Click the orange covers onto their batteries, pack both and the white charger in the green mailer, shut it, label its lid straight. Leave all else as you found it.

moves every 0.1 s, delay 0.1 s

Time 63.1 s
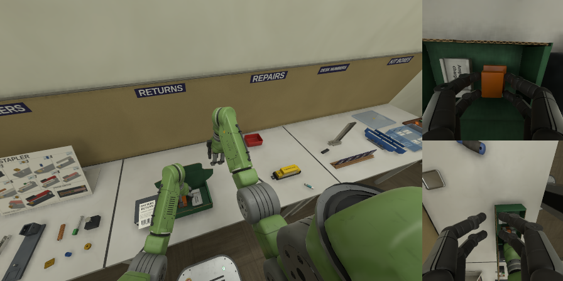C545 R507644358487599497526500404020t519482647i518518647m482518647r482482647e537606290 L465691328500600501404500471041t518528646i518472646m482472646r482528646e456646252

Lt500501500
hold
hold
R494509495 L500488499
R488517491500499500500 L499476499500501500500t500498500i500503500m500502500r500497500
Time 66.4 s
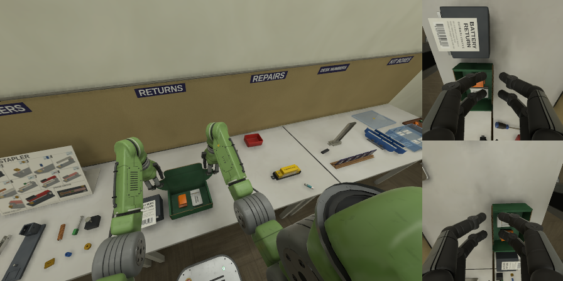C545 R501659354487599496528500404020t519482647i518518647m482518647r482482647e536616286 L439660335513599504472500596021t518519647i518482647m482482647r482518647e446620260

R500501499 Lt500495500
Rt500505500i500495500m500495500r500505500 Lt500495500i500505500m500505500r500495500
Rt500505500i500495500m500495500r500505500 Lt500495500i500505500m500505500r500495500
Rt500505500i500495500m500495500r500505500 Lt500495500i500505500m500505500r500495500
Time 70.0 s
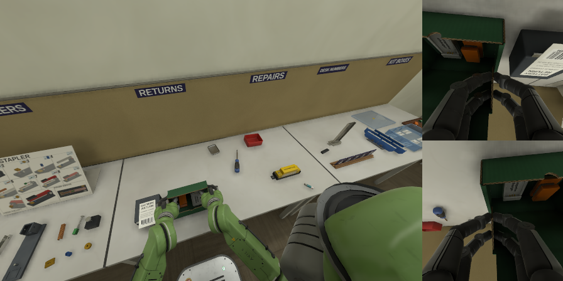C545 R499672331480568570403497476000t518493646i518506646m482507646r482494646e569643237 L453672317479568570405504468000t518506646i518493646m482493646r482506646e444645201

hold
Rt500523487i500471482m500469480r500530481 Lt500492496i500510495m500512494r500490495
Rt500528482i500464474m500462472r500537473 Lt500501500i500501500m500501500r500499500
Rt500528481i500463473m500461471r500537472 Li500499500m500499500r500501500
Lt500501500i500498500m500498500r500501500
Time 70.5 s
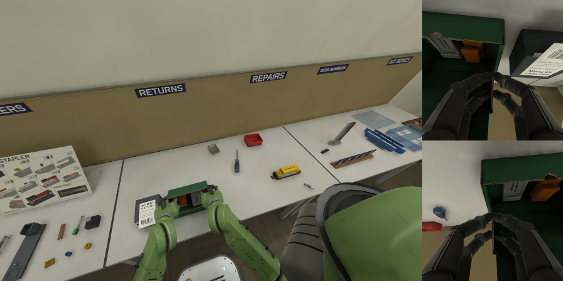C545 R499672330480568570403497476000t518494646i518506646m482507646r482494646e569643237 L453672317479568570405504468000t518507647i518493646m482492647r482507646e445645201

Lt500501500i500498500r500501500
Lt500502500i500497500m500498500r500502500
Lt500508499i500492500m500492499r500509499
Lt500510499i500492500m500491500r500510500
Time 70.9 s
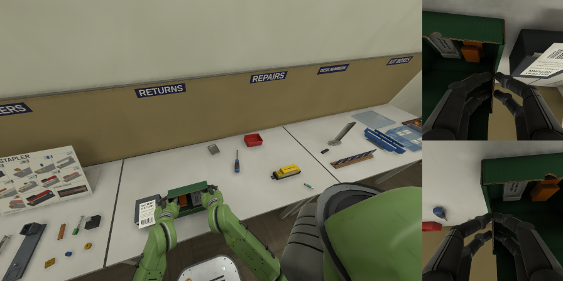C545 R499672330480568570403497476000t518494645i518506645m482506646r482494645e569643237 L453672317479568570405504468004t518511647i518490646m482490647r482509647e445645201

Lt500509499i500493500m500493500r500508500
Lt500504500
L501496495t500499500r500501500
L503489488
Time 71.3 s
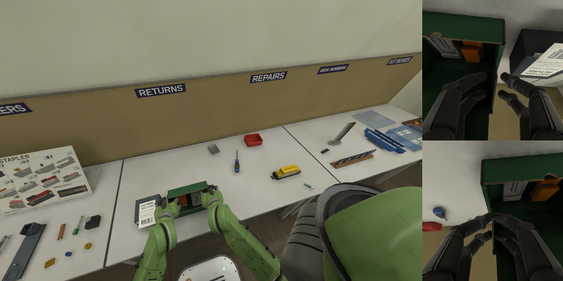C545 R499672330480568570403497476000t518494645i518506645m482506646r482494645e569643237 L453672317479568570405504468023t518521646i518482646m482482647r482519646e444645201

L508483482500503503500t500505500i500492500m500493500r500507500
L513481480499507509500
L518483480497512515500m500494500
L522487482495516520500
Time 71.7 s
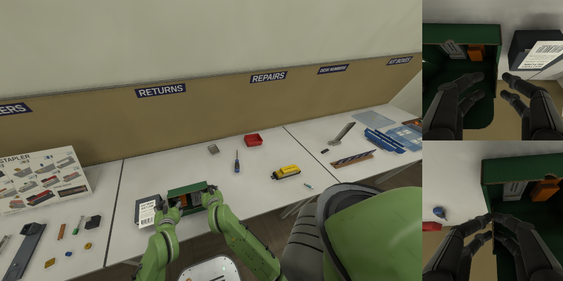C545 R499672331480568570403497476000t518494645i518506645m482506646r482494645e569643237 L457665309478567571403495475033t518524646i518476646m482477647r482524646e439643199

L523487487495519523500
L523486492495520524500
L521485498495520524500
L518484504495519524500
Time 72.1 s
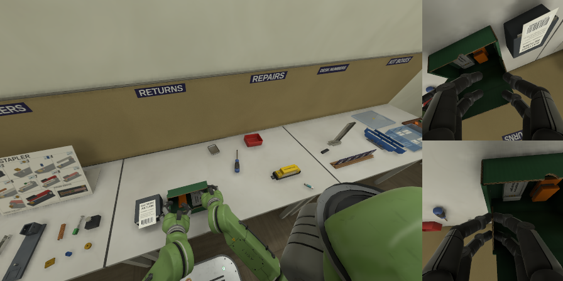C545 R499672330480568570403497476000t518494645i518506645m482506646r482494645e569643237 L467659304476564573408462503035t518525646i518474646m482475647r482525646e432642205

L515482510495519524500
L513482514495520524500
L511481517495520524500
L510479520495520524500
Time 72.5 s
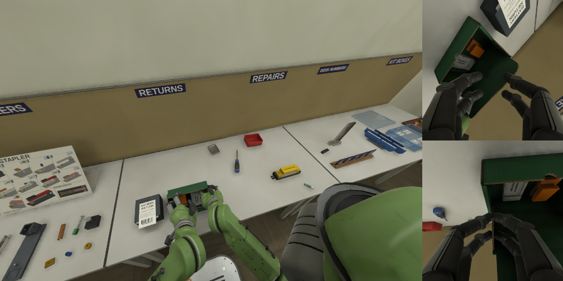C545 R499672330480568570403497476000t518494645i518506645m482506646r482494645e569643237 L473652308475561575428436528035t518525646i518474646m482475647r482525646e437643213

Rt501527482i499462472m499461470r499537473 L510479521495519523500
L509480521496519522500
Re500501500 L508483519497517520500e513494512
L505490515497513515500
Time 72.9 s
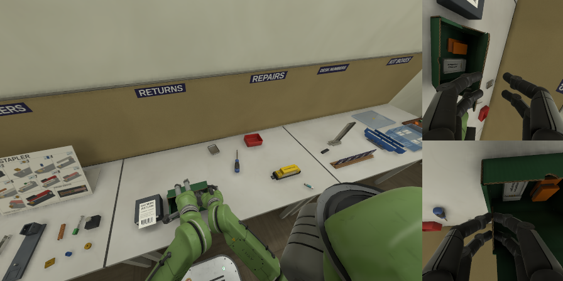C545 R499672330480568570403497475000t519494645i518506645m482506646r482494645e568643237 L477642318476558578469419551035t518525646i518474646m482475647r482526646e445643220

L502498510498508509500
L501506506
Rt500515493i500479489m500478488r500521489 L500508504
Rt500501500i500499500m500499500r500501500
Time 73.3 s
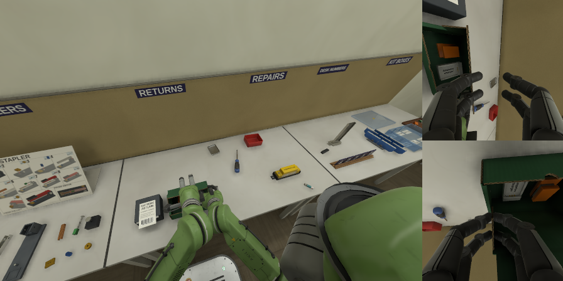C545 R499672330480568570403497475000t519494645i518506646m482506646r482494645e569643237 L478642323477557579484418555034t518525646i518475646m482475646r482526646e448642222

Rt500499500i500501500m500501500r500499500 L499503500500500500500i500499501
Rt500499500i500501500m500501500r500499500 Li500498501m500498500
Rt500499499i500501499m500501499r500499499
Rt500498499i500502499m500502499r500498499 Lm500497501
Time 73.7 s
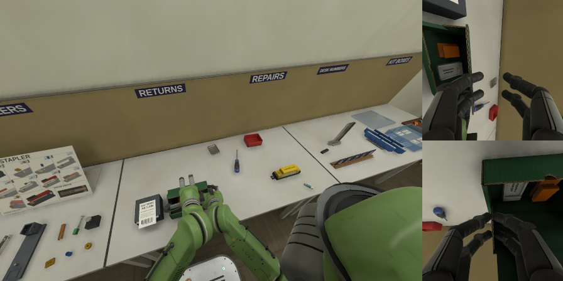C545 R499672331480568571403497476001t519491646i518508646m482509647r482492646e568643237 L478643323477557579484418555033t518525646i518476646m482476646r482526646e447642222

Rt500491499i500509500m500509499r500490499 Li500497501
Rt500490500i500509501m500509500r500490500
Rt500490500i500508501m500507501r500492501 Lm500497501
Rt500497501 Li500497501
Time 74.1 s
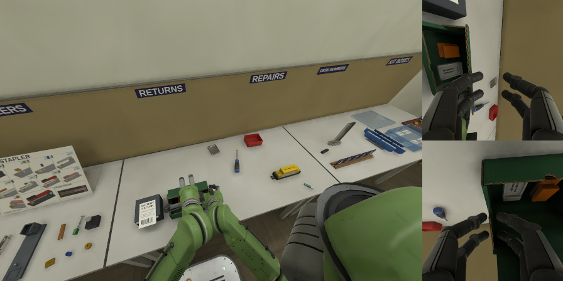C545 R499672331480568571403497476015t519483646i518514646m482515646r482485645e568643237 L478643323477557579484418555034t518525646i518476646m482475646r482526646e447642222

R501495496t500501501 Lm500497501
R503487487e511491497 Le499502499
R514483486 Li500497501
R531486493
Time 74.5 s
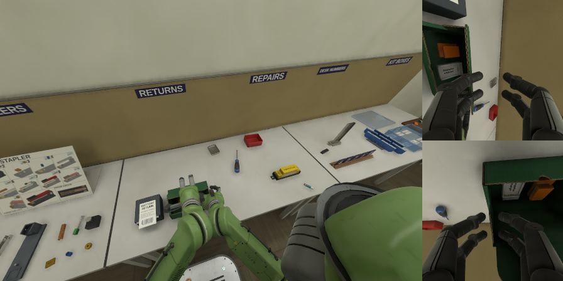C545 R500669327480568571403497475021t519481647i518518646m482518647r482482646e571643236 L478643323477557579484418555035t518525646i518475647m482475647r482526646e448643222

R538493508498498499500t500506500i500495500m500495500r500504500
R535501524496493496500 Li500497501
R526507538494488493500t500506500m500495500r500504500
R515511549491483491500t500506500i500495500m500495500r500504500 Lm500498500
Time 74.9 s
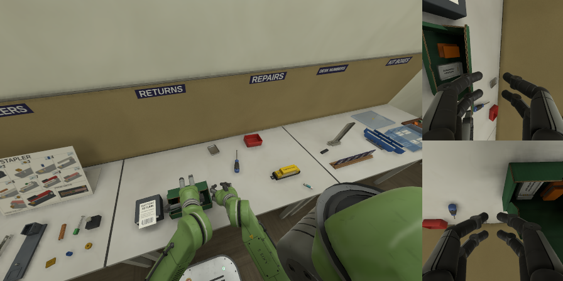C545 R515668333478572566405499469012t519486647i518515646m482514647r482485646e566639225 L478644323477557579484418555035t518525646i518474647m482474647r482526646e447643223

R505513556489478489500t500506500i500495500m500495500r500504500 Li500498500
R499514558487475487500t500506500i500495500m500495500r500504500
R491514553486474486500t500505500i500495500m500495500r500505500 L500502501
R479514545486473485500i500495500m500495500r500505500
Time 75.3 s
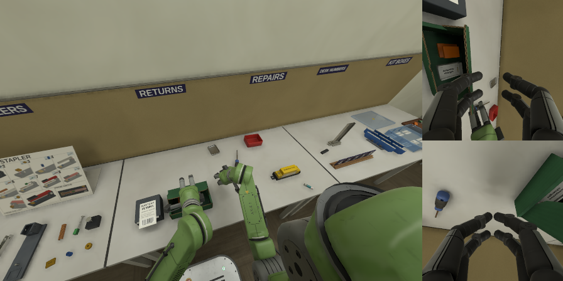C545 R517674355472585544421506439000t519493647i518509647m482509647r482489646e548645251 L478644323477557579484418555035t518525646i518474647m482474647r482526646e448643222

R465515533486473485500i500495500m500496500r500505500
R453513520486474486500m500497500r500505500 Li500498500
R446512509487475487500t500505498i500494497m500495498r500504498 L500502498503500501500m500499500
R444512503488476488500r500504498 L501502496511500503500
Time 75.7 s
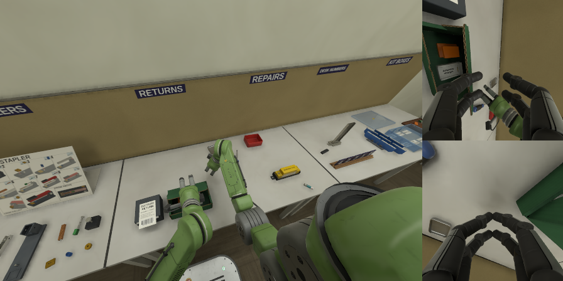C545 R500681367480597515452503413000t519494648i518507648m482506647r482493647e538638283 L478644323477557579484418555035t518525646i518474647m482474647r482526646e448643222

R448514498490480490500i500495498 L501501493517500505500
R458520493494487494500i500494498m500494498r500505498 L501501492519500505500m500498500
R468526490497493497500 L502501493519500505500
R479527489 L503502493520500506500
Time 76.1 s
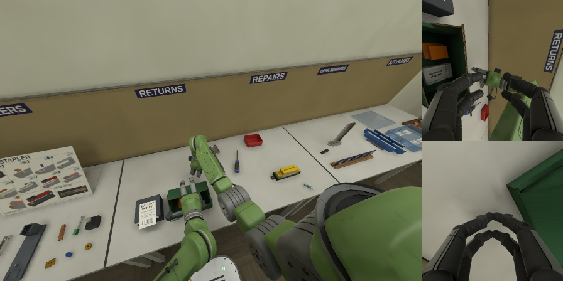C545 R481689365491600498476496403000t519495647i518507647m482505647r482493647e524629298 L479643320474536589490407535034t518525646i518475646m482475646r482526646e442644217

R488523488t500504498i500495498m500495498r500504498 L503503492517500505500
R497515487t500503498m500496498 L503506492m500497501
R502507489 L503509492503500501500
Rt500504498i500494497m500495497 L503511492m500496501
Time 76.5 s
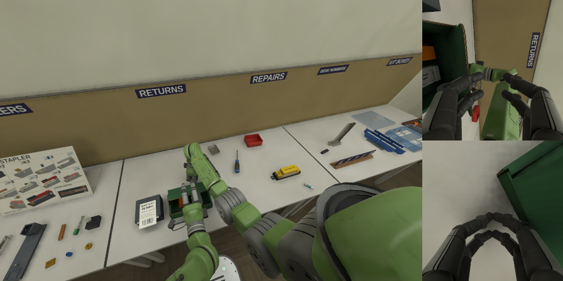C545 R476697360492600498477496403000t519495647i518507647m482505647r482493647e522631297 L480644318472518594495402517034t518525646i518476646m482476646r482526646e436645215

Rr500505498 L502513493501500500500i500496501
R502502497500500500500 L502515494i500495501
Rt500504498i500496498 L502517496m500493501
Ri500497498r500504498 L501519499i500492502m500491502
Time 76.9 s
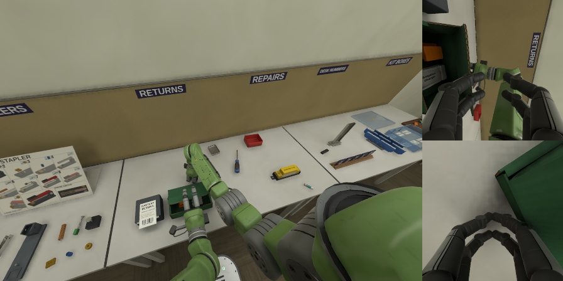C545 R476696360492600498477496403000t519494647i518506647m482505646r482493646e522631297 L481648315472517595495401516031t518525646i518479646m482479645r482526646e433645216

L500521502i500490502m500489503
L499521505i500488503m500487503
Rt500504497i500498498m500496498 L499519506i500489502
L499516504m500492501
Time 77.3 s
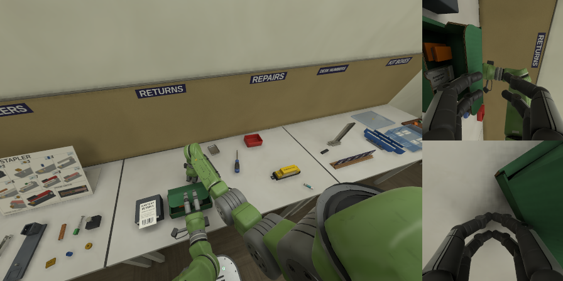C545 R476696360492600497477495403000t519493647i518506647m482505646r482492646e522631297 L481655315472518594495402517037t518525646i518473647m482473647r482526646e433645215

Ri500497498 L499513503498500499500m500495501
L499511503491500497500i500497500
L499510505485500495500i500499500m500498501
L498509506482500495500m500499500
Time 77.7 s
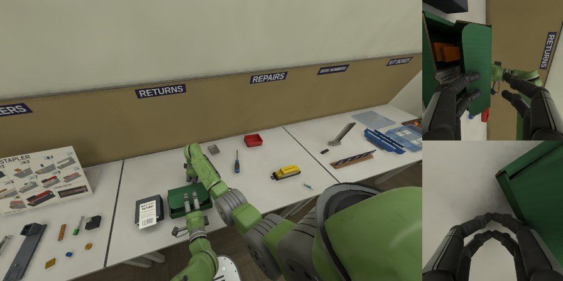C545 R476696360492600497477495403000t519493646i518506646m482505646r482493646e522631296 L480661316473527592493404526039t518525646i518471647m482471647r482526646e434645214

L498508507482500495500i500500501
Rt500503498i500498498 L498509507482500495500m500498501
L498509507482500495500i500499501
Rt500503499i500499499 L498510508482500495500
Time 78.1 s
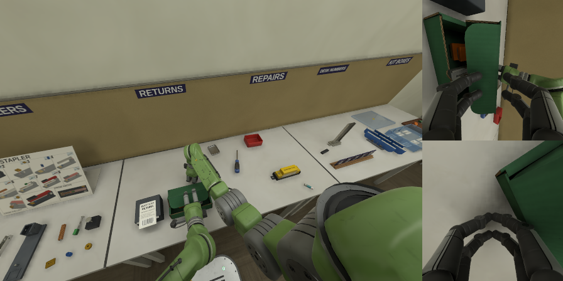C545 R476696360492600497477495403000t519493646i518505646m482505646r482493646e522631296 L480665319476552582485415550036t518525646i518474647m482474647r482526646e439645215

Rm500496498 L498512508482499495500i500498500m500497501
L498512507482499495500i500499500
Rr500503498 L498512505483500495500i500501499m500498501
L499512503484500495500t500501500
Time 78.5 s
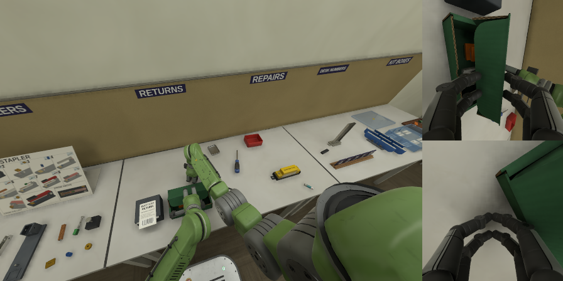C545 R476696360492600497477495403000t519493646i518506646m482505646r482493646e522631296 L479670322481573565479432570038t518526646i518472647m482472647r482526647e447645219

L499513501486500496500t500496499i500507498m500507498r500494498
Rt500502499 L500514500489500497500t500494499i500510498m500512497r500491498
L500514499490500498500m500511497
L500514497490500498500
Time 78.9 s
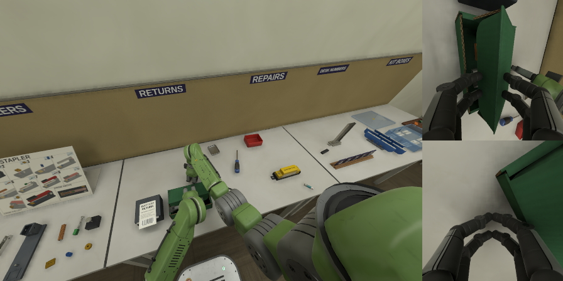C545 R476696360492600497477495403000t519493646i518506646m482505646r482492646e522631296 L479675322486584552476446581035t518525646i518474646m482473647r482524645e452645225

L500512497492499498500
hold
L500504500498500500500
Lt500501500i500504499m500504499r500499501
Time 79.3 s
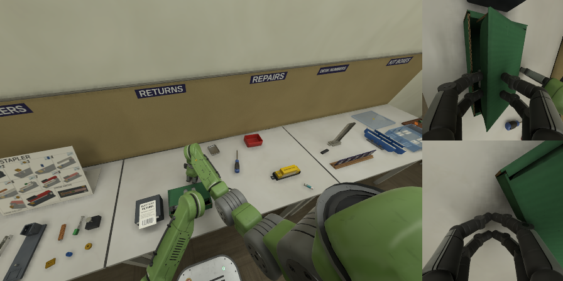C545 R476696360492600497477495403000t519493646i518505646m482505646r482492646e522631296 L479679321488589543475455586029t518521645i518476646m482476646r482521645e453644228

Lt500502500i500502499m500503499r500500501
Ri500500499 L500504500497500499500t500503501i500501500m500501500r500502502
L500505498493500498500i500501500m500501500
Rm500497498 L500505498492499498500t500502501m500501500
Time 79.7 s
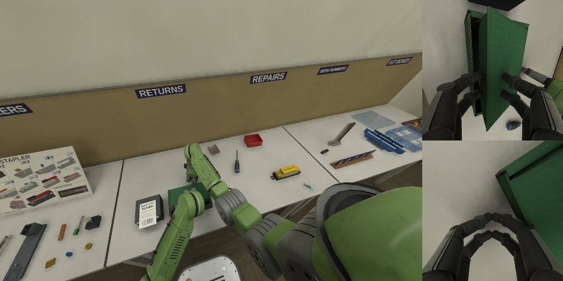C545 R476696360492600497477495403000t519493646i518505646m482505646r482492646e522631296 L479679321489590542475457587032t518523645i518475646m482475646r482523646e453644229

L500505498494499499500r500499500
Lm500504499
Lt500499500i500507498m500507498r500496499
Lt500497500i500509498m500509498r500494499
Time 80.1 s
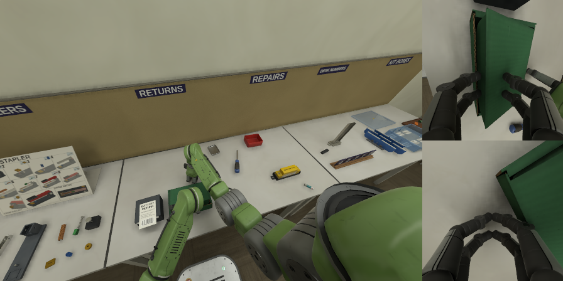C545 R476696360492600497477495403000t519493646i518506645m482505645r482492645e522631296 L480680320491593535474464589036t518525646i518473647m482472647r482526646e454644231

L500503498499500500500t500498500i500506499m500505499r500496500
L501505495496500499500t500500499i500501500m500501500r500499500
L502508492493500499500t500501500i500498500m500498500r500501500
L502508492492500499500t500501500i500498500m500498500r500501500
